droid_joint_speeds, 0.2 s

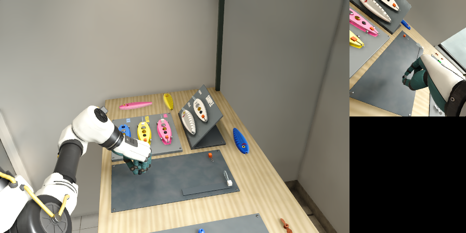R joints -20 32 113 -8 -88 88, 290 -456 57, 0 0 -100, 24 -97 0, 1, tips 15 34 124, 16 57 126, 6 44 66, -9 41 58, -21 40 53. Torso joints 430. Base. Camera -338 -632 646, 84 8 -53, 8 -100 -4

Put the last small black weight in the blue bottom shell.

[0.83, -0.70, -0.51, -0.54, -0.11, -0.59, 1.00, 0.000, 0.000, 0.000, 0.000, 0.000, 0.000, 0.000, 0.006, -0.002, -0.004, 0.008, -0.007, 0.000, 0.000, 0.000, 0.000, 0.000, 0.000, 0.00]
